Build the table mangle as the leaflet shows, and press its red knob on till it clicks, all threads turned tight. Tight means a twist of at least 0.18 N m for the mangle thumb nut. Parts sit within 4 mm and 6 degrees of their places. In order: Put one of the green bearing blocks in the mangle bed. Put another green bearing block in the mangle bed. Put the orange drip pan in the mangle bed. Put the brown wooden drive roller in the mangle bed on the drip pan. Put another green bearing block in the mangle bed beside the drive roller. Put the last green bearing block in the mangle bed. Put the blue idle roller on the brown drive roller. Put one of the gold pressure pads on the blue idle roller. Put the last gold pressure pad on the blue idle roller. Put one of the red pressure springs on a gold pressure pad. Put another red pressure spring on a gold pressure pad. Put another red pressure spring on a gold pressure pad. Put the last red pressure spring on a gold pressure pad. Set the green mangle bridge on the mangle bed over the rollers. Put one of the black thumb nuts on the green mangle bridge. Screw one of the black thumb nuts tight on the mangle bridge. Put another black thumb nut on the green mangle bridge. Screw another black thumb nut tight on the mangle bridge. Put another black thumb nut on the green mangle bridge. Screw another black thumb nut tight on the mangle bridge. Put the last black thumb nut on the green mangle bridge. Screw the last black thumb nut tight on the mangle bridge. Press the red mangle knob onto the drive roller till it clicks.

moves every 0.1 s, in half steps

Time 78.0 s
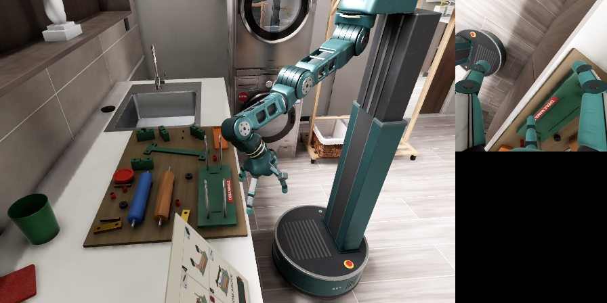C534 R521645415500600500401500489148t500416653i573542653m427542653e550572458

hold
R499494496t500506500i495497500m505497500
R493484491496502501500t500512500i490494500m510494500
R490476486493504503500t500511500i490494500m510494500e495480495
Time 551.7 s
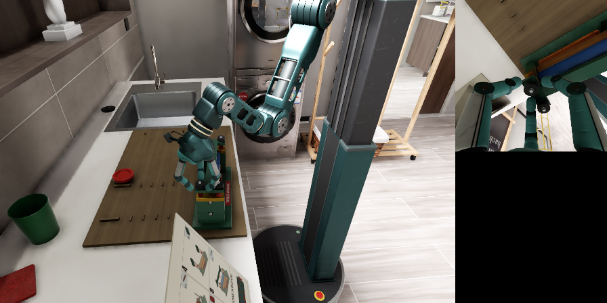C534 R478621399500600500587500550040t500472652i525515653m476514652e532599447

hold
R502502501
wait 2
R500500500
hold
Rt500504500i495497500m504498500
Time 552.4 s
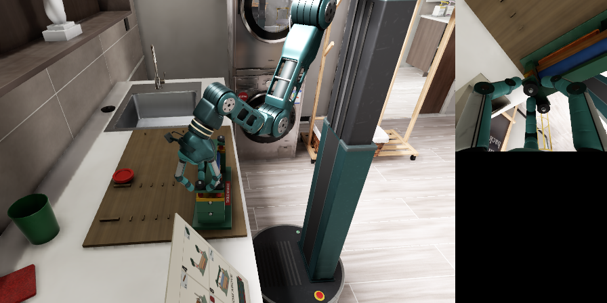C534 R478621399500600500587500550040t500472652i525515653m476514652e532599447

hold
Rt500504500i495497500m504498500
Rt500504500i495497500m504498500
Rt500504500i495497500m504498500
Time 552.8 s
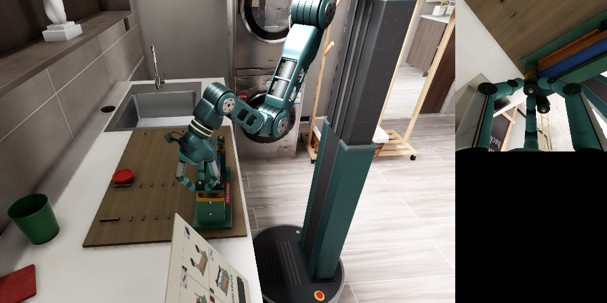C534 R478621399500600500587500550028t500477652i519511653m480511652e532599447

Rt500504500i495497500m504498500
Rt500499500i495497500m504498500
Rt500499500i499500499m504498500
Rt500507498i492495496m507496497
Rt500517493i480488488m519489489
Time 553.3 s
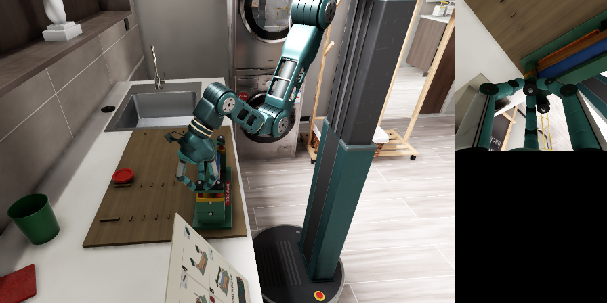C534 R478621399500600500587500550022t500479653i516509653m484509653e532599447

Rt500520490i475486484m523487484
Rm522487485
Rt500518491
Rm521488486
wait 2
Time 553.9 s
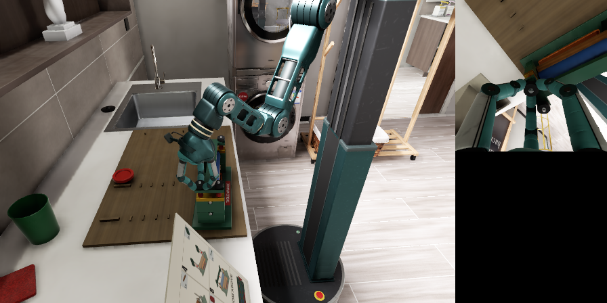C534 R478621399500600500587500550019t500481652i516509652m485509652e532599447

R500498500498516499500
R500498500498544499500
R500498500500566500500
R502498501500572500500
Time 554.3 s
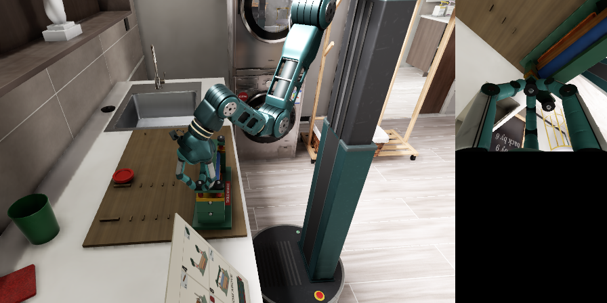C534 R478621399500600499597500524019t500481652i516509652m485509652e532598445

R502498501500572500500
R502498501501574498500t500519490i474486482m523488485
R502498501501574498500t500518491i475487484m522489486
R502498501500574500500t500519490i474486483m523488485
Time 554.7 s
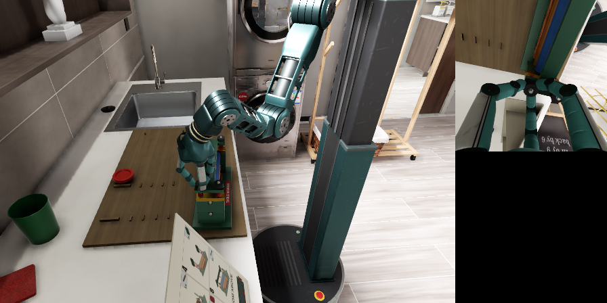C534 R478621399501600499595499470019t500481652i515509652m485509652e531595439

R502498501502556501500t500518491i475487484m522489486
R502498501502528501500i475487484m522489486
Ri475487484m522489486
Rt500519490i474486483m523488485
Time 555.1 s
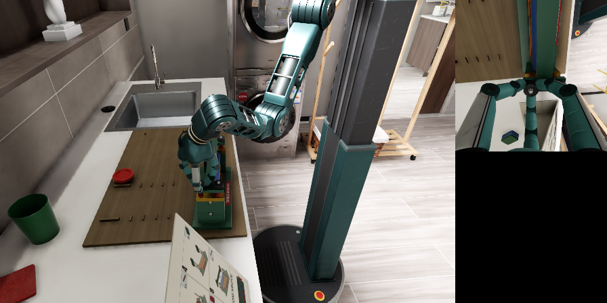C534 R478621399500600500585500447019t500481652i515509652m485509652e530592436

Rt500521489i471485480m526487483
Rt500511495i484492492m514493493
Rt500499500i500500501m500500501
Ri501500500m499500500
Rt500499500i501501500m499501500
Rt500499499i502501499m499501499
Rt500498499i502501499m498501499
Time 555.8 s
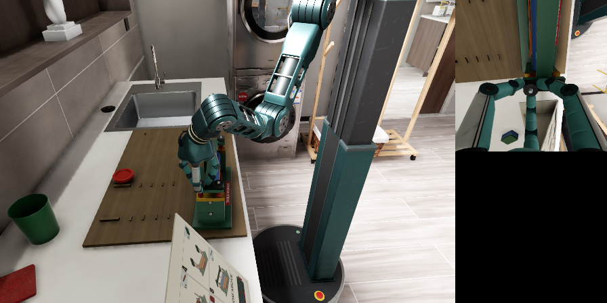C534 R478621399500600500585500447025t500478652i517510653m482510653e530592436

Rt500497500i503501500m498501499
Rt500498500i502501500
R500500500498478499500i503502500m498501500
R500500500498440499500
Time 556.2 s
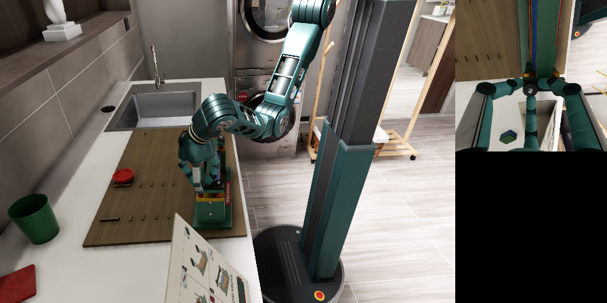C534 R478621399500600500588500452030t500476652i520511652m480511652e530593437

R499500502500412500500t500500501
R499500502500404500500m499501501
R501500503500402500500
R499500502499402502500
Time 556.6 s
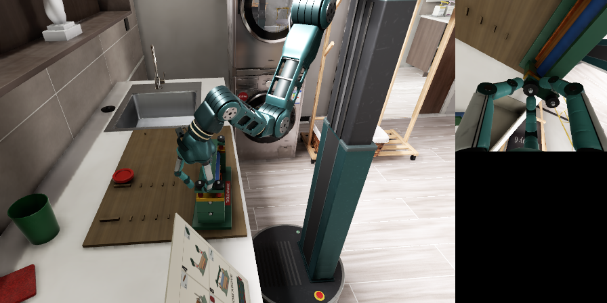C534 R478621399501600500598499518033t500475653i522512652m479512653e532598444

R498500499499424502500
R500500500499462502500
hold
hold
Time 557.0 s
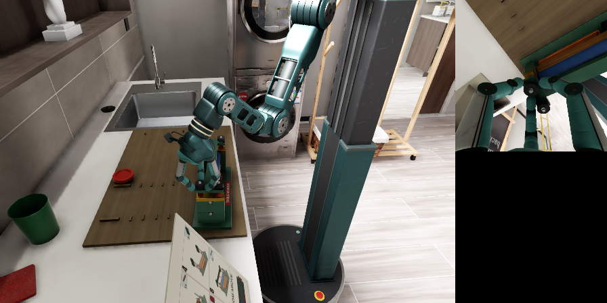C534 R478621399500600500586501550033t500476653i522512652m478512653e532599447

hold
Rt500506500i496498500m505497500
hold
Rt500506500i496498500m505497500
Rt500501499i496498500m505497499
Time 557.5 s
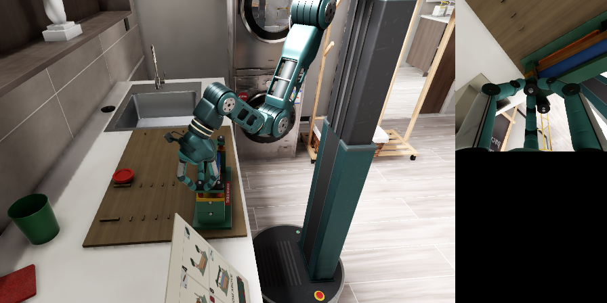C534 R478621399500600500587501550024t500480653i518511652m482510653e532599447

Rt500500499i496498500m501499499
Rt500503499i499499500m502499499
Rt500514495i488493493m514492493
Rt500521490i479487486m523486486
Rt500521490i478487486m524486485
hold
Rt500520490
Rm522487486
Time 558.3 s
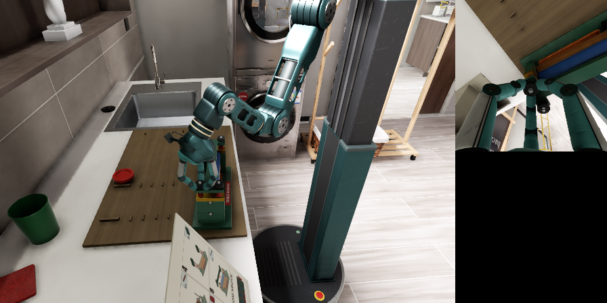C534 R478621399500600500587500550019t500481653i516509652m485509652e532599447

R500498500501514498500m522487486
R500498500501536498500
R500500500500554500500
R500498500500560500500
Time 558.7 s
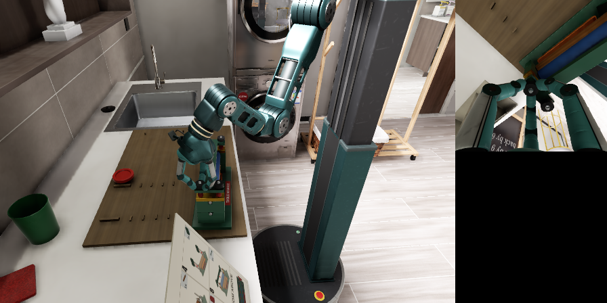C534 R478621399500600500596500529019t500481653i515509652m485509652e533598445

R500498500500560500500t500523488i476486484m525484483
R499500502500560500500t500525486i474484481m528483480
R501498503500548500500t500527484i471482478m530481477
R503498504501524498500i470482477m530482477
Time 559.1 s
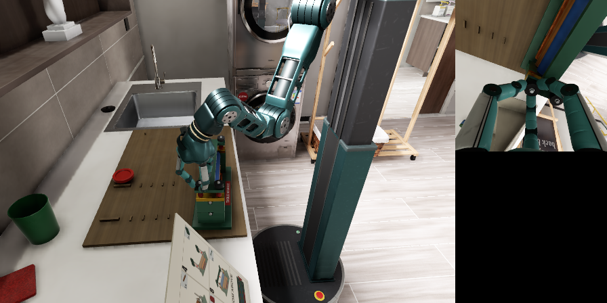C534 R478621398500600499599500489018t500483652i517510652m486508652e532596441

Rt500525485i469481477m529482477
Ri469481477m529482477
R504498505502502501500
hold
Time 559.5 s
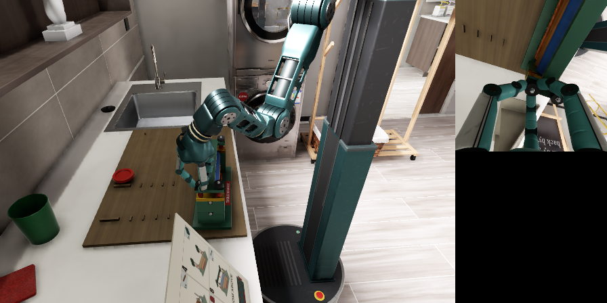C534 R478621398500600500599500487018t500483652i517510652m486508652e532596441

hold
R504498505500524500500
R504498505500546500500
R504498505501558498500
